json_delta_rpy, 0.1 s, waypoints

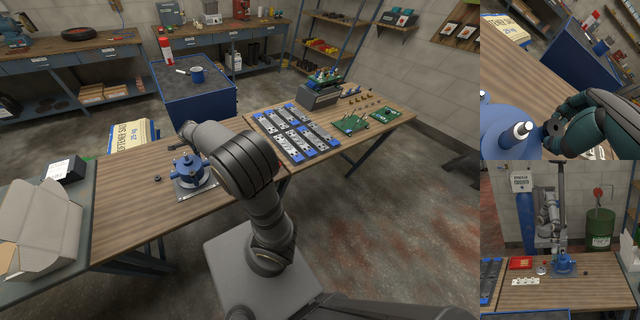R 525 83 134, 1 3 -100, 96 -27 0, 23, tips 12 21 104, 20 57 105, 5 56 105. Base. Camera 7 125 660, 56 -28 -78, -45 -89 0

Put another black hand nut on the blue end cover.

{"arm": {"position": {"x": 0.0, "y": -0.3, "z": -1.5}, "rotation": {"roll": -0.5, "pitch": -0.5, "yaw": -21.0}, "grip": 0.10, "thumb": {"thumb_x": 2.0, "thumb_y": 14.9, "thumb_z": -3.9}, "index": {"index_x": -1.1, "index_y": -7.3, "index_z": -1.6}, "middle": {"middle_x": -0.1, "middle_y": -7.8, "middle_z": -2.5}}, "base": {"forward": -0.5, "left": -0.8, "turn_left": 0.0}}
